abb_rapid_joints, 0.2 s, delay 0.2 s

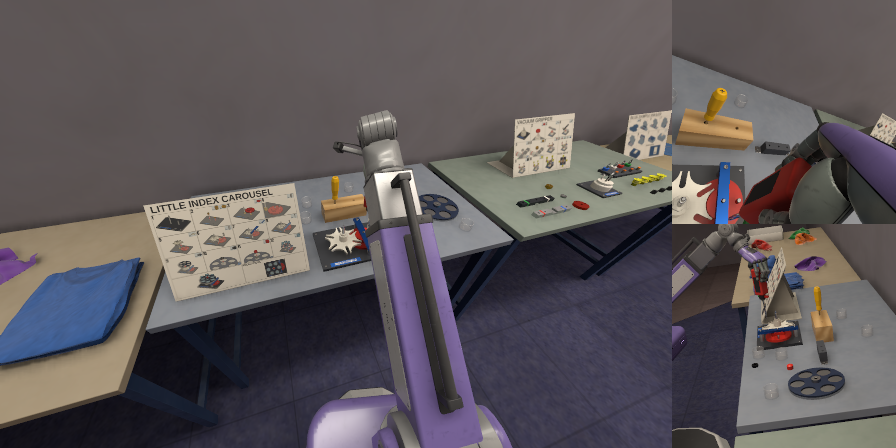R joints -6 126 69 -18 -92 25, 601 16 282, 1 1 -100, 91 -42 1, 36, tips 15 18 122, 20 68 123, 4 69 123, -12 69 119, -28 64 108. Torso joints 507. Base. Camera 39 165 644, 74 -6 -67, -8 -100 0
MoveAbsJ [-6.1,126.2,68.7,-17.8,-92.4,24.9], vmax, fine, tool0;
g_MoveTo 35.9;
Set_thumb [15.1,17.7,122.2];
Set_index [20.3,68.4,123.3];
Set_middle [3.6,68.7,122.9];
Set_ring [-12.4,68.8,119.1];
Set_little [-27.9,63.6,107.6];
Set_torso [507.2];
Set_base [0.0,0.0,0.0];

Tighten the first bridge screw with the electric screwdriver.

MoveAbsJ [-7.5,125.4,32.8,-21.7,-93.9,29.7], vmax, fine, tool0;
g_MoveTo 21.2;
Set_thumb [17.9,55.5,108.0];
Set_index [20.0,43.7,116.2];
Set_middle [4.2,56.3,118.6];
Set_ring [-12.5,65.7,118.4];
